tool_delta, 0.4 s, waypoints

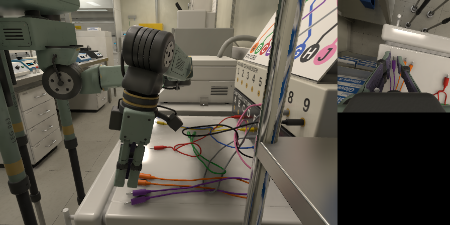R -84 255 346, -21 98 -3, -15 0 99, 16. Base. Camera 309, 0 33 94, 100 0 0

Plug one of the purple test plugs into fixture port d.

R511500527500488499500
